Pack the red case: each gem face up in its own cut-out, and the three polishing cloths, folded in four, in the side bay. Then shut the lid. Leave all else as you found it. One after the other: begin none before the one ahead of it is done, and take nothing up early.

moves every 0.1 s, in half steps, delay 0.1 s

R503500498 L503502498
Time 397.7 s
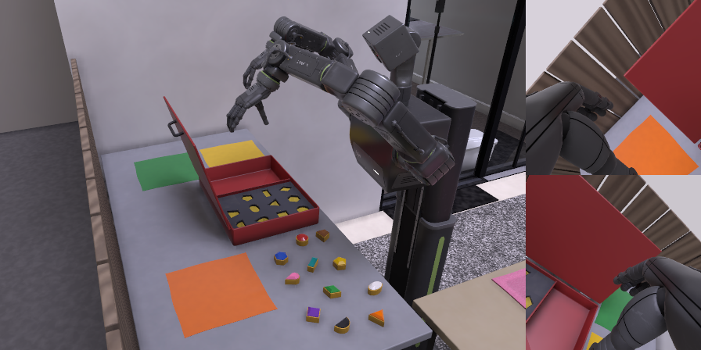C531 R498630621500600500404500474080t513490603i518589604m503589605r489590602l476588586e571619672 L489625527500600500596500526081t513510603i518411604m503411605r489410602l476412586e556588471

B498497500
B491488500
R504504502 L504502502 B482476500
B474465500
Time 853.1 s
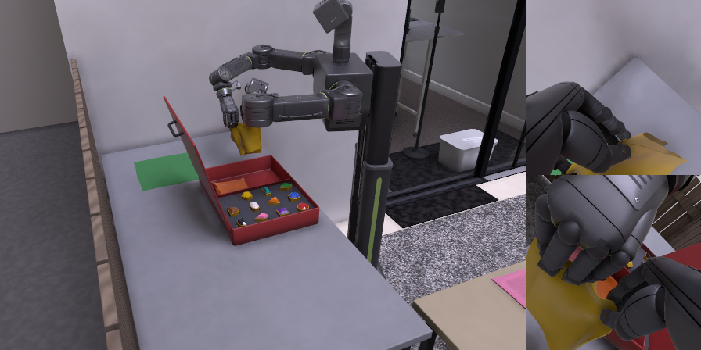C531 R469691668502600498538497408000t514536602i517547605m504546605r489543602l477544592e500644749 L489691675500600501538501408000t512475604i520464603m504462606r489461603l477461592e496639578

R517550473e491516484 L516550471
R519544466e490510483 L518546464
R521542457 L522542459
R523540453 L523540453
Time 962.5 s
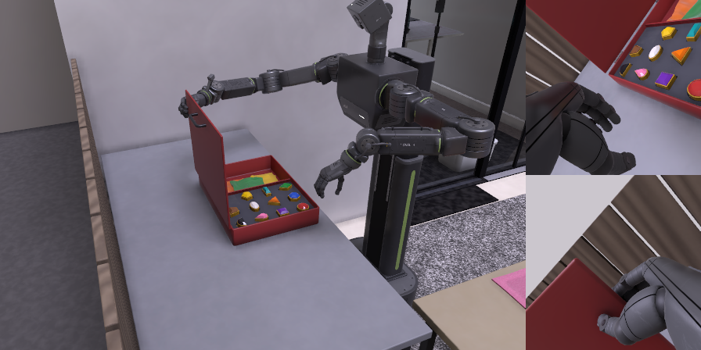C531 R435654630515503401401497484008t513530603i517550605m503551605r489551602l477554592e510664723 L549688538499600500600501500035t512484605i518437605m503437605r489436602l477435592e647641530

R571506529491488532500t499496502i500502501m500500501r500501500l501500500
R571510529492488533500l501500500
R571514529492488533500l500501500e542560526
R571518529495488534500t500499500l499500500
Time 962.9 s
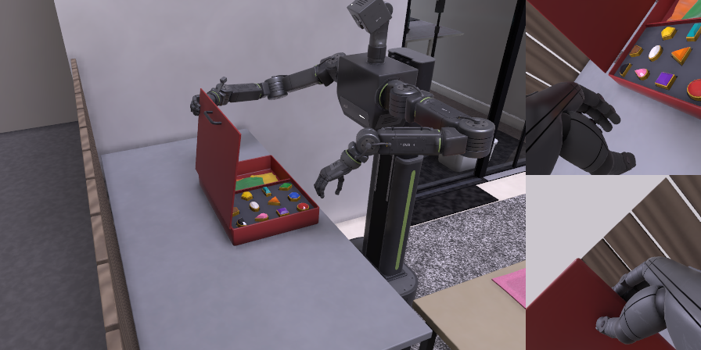C531 R446655635521503402404480479012t513527605i517552606m503552606r489552602l477554592e516674728 L549688538499600500600501500035t512484605i518437605m503437605r489436602l477435592e647641530

R570520528495488534500
R567522527494488532500
R563524525494490532500
R558526525496490528500t500501500
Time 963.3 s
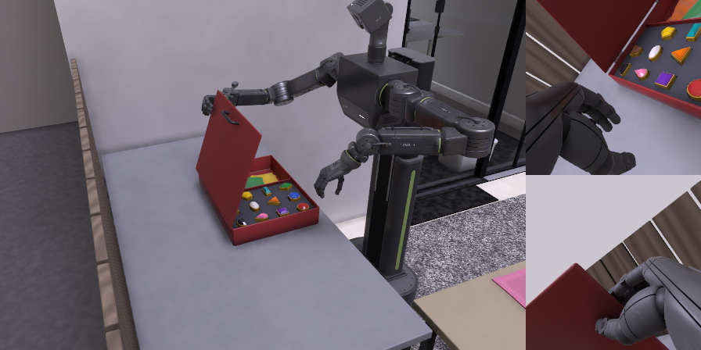C531 R455657638525505403410465475013t512526605i517552606m503552606r489552602l477554592e521680731 L549688538499600500600501500035t512484605i518437605m503437605r489436602l477435592e647641530

R551526522496492525500
R543522518498494521500
R535520514499494518500t500502499
Rt500503499
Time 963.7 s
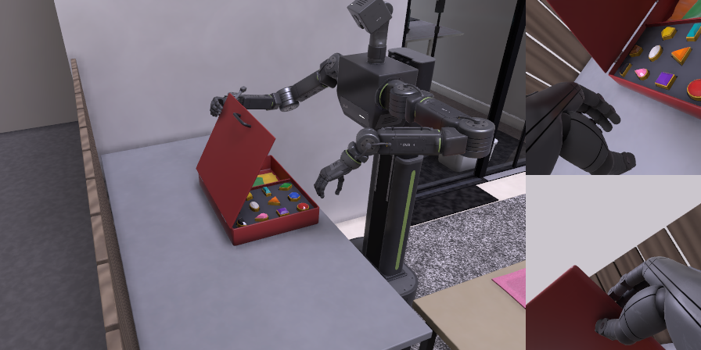C531 R463661642527507404417452473014t512525605i517552606m503552606r489552602l477554592e528688733 L549688538499600500600501500035t512484605i518437605m503437605r489436602l477435592e646641530

Rt501503499
R505506504
hold
hold
hold
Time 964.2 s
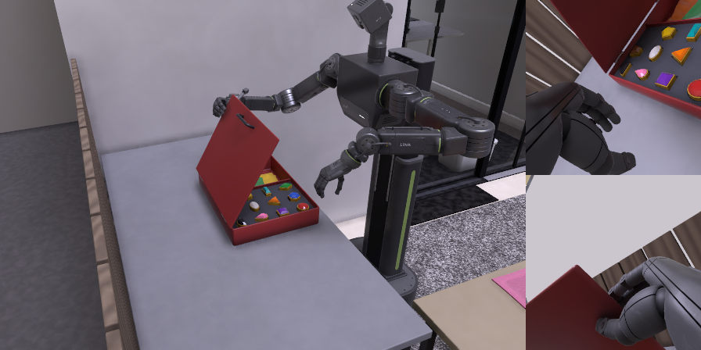C531 R465662642529508404418450472012t513527605i517552606m503552606r489552602l477554592e529689732 L549688538499600500600501500035t512484605i518437605m503437605r489436602l477435592e646641530

Rt500503500
hold
R502506499
hold
Rt501502499
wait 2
Rt500502499
R501502502
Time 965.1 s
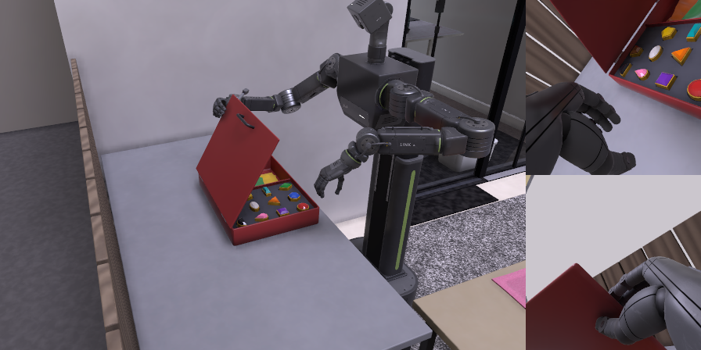C531 R465662642529508404418450472012t513527604i517552606m503552606r489552602l477554592e529689732 L549688538499600500600501500035t512484605i518437605m503437605r489436602l477435592e646641530

Rt499501500 L501502502
R506506505500500503500 L501496502500498500500
R513510508499500508500 L501486502500496500500
R524518512499498513500 L500480500502494499500
R533524515499498518500 L500476500502492499500
R540530518499496523500 L498476501500492500500
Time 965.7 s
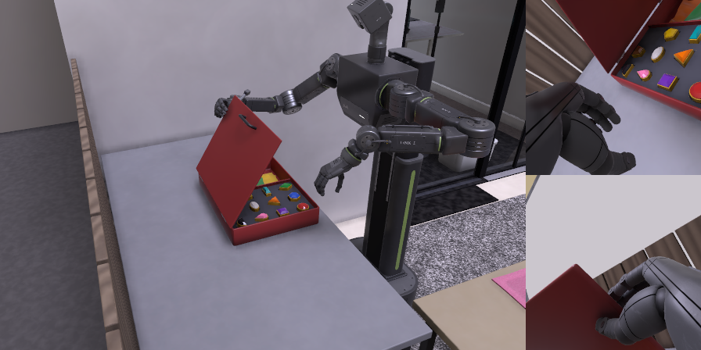C531 R467664643529509405421446471012t513527605i517552606m503552606r489552602l477554592e532691733 L549685538500600500600500502035t512484605i518437605m503437605r489436602l477435592e646640530

R547538520500496527500e538530507 L498476501500492500500
R550542520500496530500e539530506 L500476503500492500500
R550546520500496530500t499502499 L498476504500492500500
R550548520500496530500 L498476504500492500500
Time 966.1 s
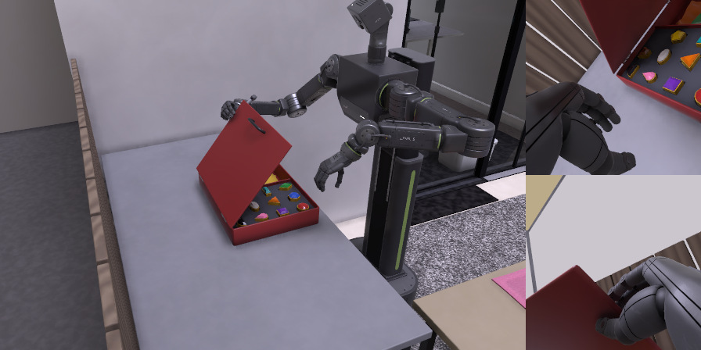C531 R475669646528513405430435470013t513526605i517552606m503552606r489552602l477554592e538696734 L548681538500600500600500507035t512484605i518437605m503437605r489436602l477435592e646640529

R549550519500496530500 L497478502500492500500
R546554518501496532500 L497478502500490500500
R545554517501496532500 L496478505500490500500
R543556518501498532500t500503500 L492476513500490500500
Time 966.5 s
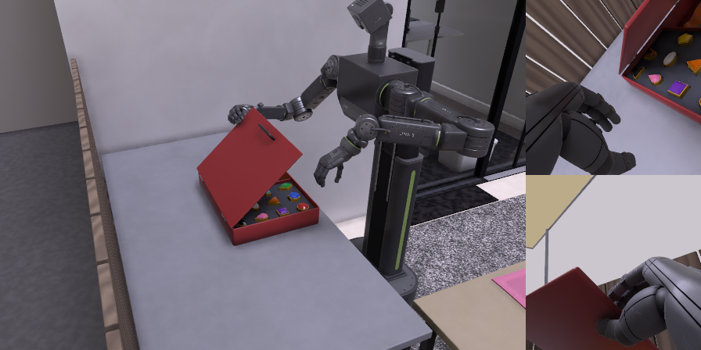C531 R482677649527518406442425469013t512526604i517552606m503552606r489552602l477554592e544701733 L548677539500600500599500512035t512484605i518437605m503437605r489436602l477435592e645640529

R542558516501498532500 L488476524500490500500
R539558516501500529500 L481474541500488500500
R535558514501500529500t500504499e532516496 L474474556500488500500
R531556512502500526500 L468476571500488500500
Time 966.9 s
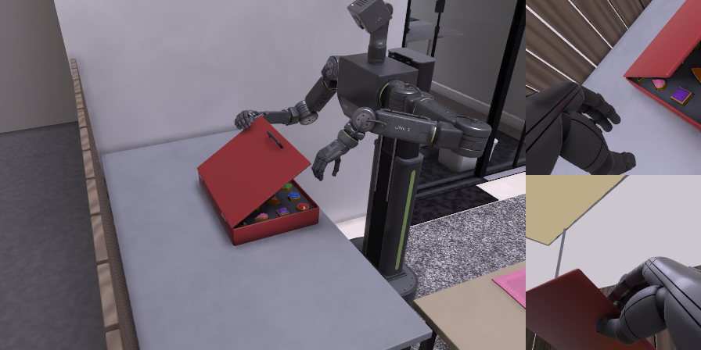C531 R487685651524523406455417468013t512526605i517552606m503552606r489552602l477554592e551704732 L545673544500600500598500517035t512484605i518437605m503437605r489436602l477435592e640640527

R527552510501500524500t501504499 L464480579500488500500
R524548509501500522500 L463488584500488500500
R520542507501500519500 L462494590500490500500
R516536508502500516500 L461500596500490503500e394488494
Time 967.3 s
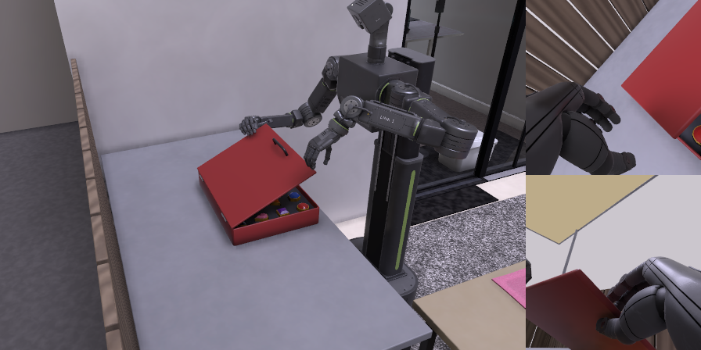C531 R491692653521526406465412468012t513527605i517552606m503552606r489552602l477554592e554706731 L540670556500600500597500524035t512484605i518437605m503437605r489436602l477435592e628639525

R512530506501500514500 L458504605500490503500e382478498
R511524504 L454504613498488504500e370456506
R507518502500500507500 L452504620498488504500e360434519
R505514504 L451506623498488504500e356416534
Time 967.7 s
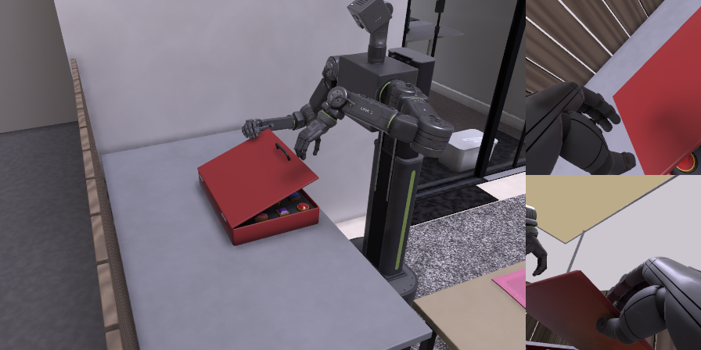C531 R493696653519528406470410468012t513527605i517552606m503552606r489552602l477554592e556707731 L532670572499600500596501529035t512484605i518437605m503437605r489436602l477435592e609634525

Rt500504499 L451506623498490504500e358400553
R504506502500500503500 L453506619499490506500e364400568
L455508615499492506500e373404581
L459506607499494506500e390406591
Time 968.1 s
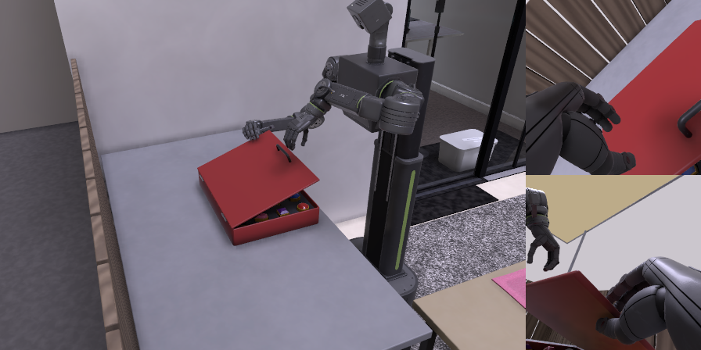C531 R493697653519528406471410468012t513527605i517552606m503552606r489552602l477554592e556707731 L526671588497600499594503534035t513484605i518437605m503437605r489436602l477435592e592623531

L462508597498494504500e406414592
L466508582e425426587
L472512570e440440581
R500500500 L475518558e453450572
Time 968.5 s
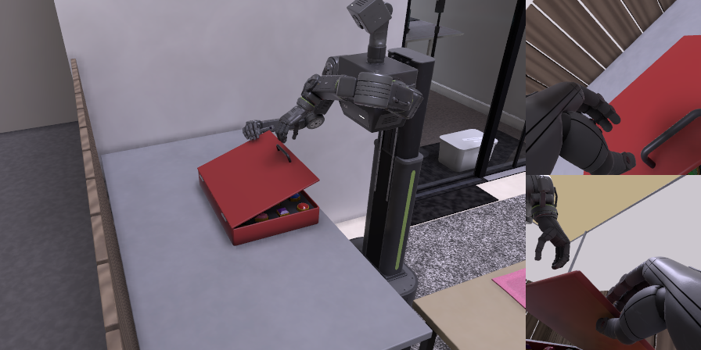C531 R493697653519528406472410468012t513527605i517552606m503552606r489552602l477554592e556707730 L519672604495600498593505537035t513484605i518437605m503437605r489436602l477435592e574608548

L480526550e460458567
L481530541e465466563
L483534535e470472557
L488526524e479480543
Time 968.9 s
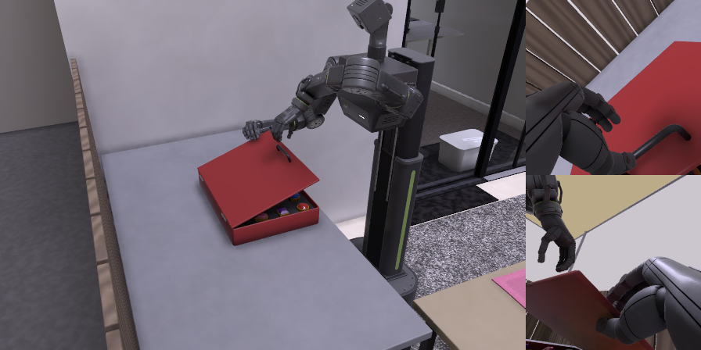C531 R493697653519528406472410468012t513527605i517552606m503552606r489552602l477554592e556707730 L515676611495600498593505537035t513484605i518437605m503437605r489436602l477435592e568602558

Rt500504498 L495516514
hold
hold
hold
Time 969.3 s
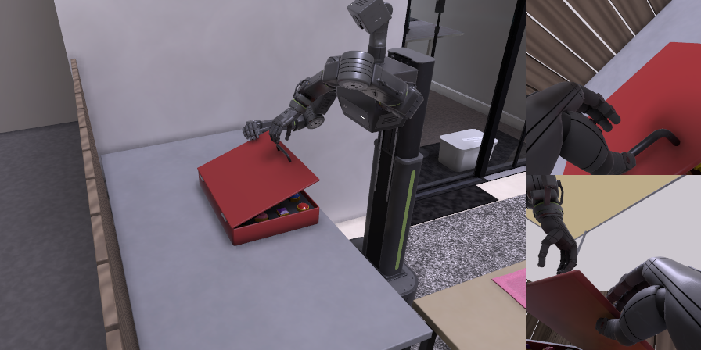C531 R493697653519528406472410468012t513527604i517552606m503552606r489552602l477554592e556707730 L515678613495600498593505537035t513484605i518437605m503437605r489436602l477435592e566601561

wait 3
Rt499504500 L504502499
hold
hold
Rt499505499
hold
hold
L503516500t500497499r501503500l500503500
L503532500t500492499i500503500m500502500
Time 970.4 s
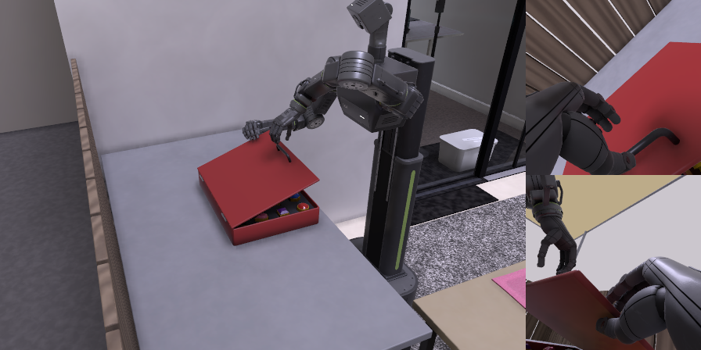C531 R493697653519528406472410468012t513527605i517552606m503552606r489552602l477554592e556707730 L515678613495600498593505537035t513484605i518437605m503437605r489436602l477435592e566601561

L504542499t500498500i500502500m500503500l500502500
L503544500501500502500t500497500m500502500r500501500
L504538499t500502500i500501500m500501500
L504534502t500502500
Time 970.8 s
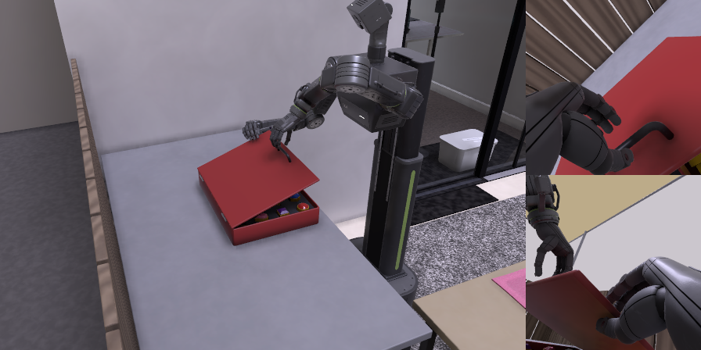C531 R493697653519528406472410468012t513527605i517552606m503552606r489552602l477554592e556707730 L515684613495600498593505537028t513479604i518439605m503439605r490439602l477437592e564604561

L503528500i500501500
L503524500
Rt500504498
hold
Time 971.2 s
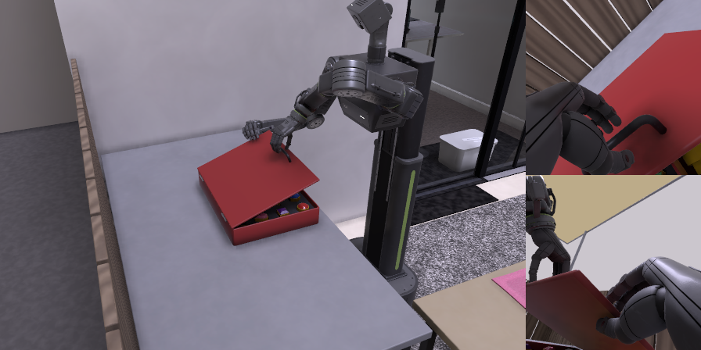C531 R493697653519528406472410468012t513527605i517552606m503552606r489552602l477554592e556707730 L515688613495600498593506537029t512481604i518440605m503439605r490439602l477437592e562607561

L503504500
hold
Rt499504499
hold
Lt500498500i500502500m500503500r500503500l500503500
Lt500495500i500504500m500505500r500506500l500505500
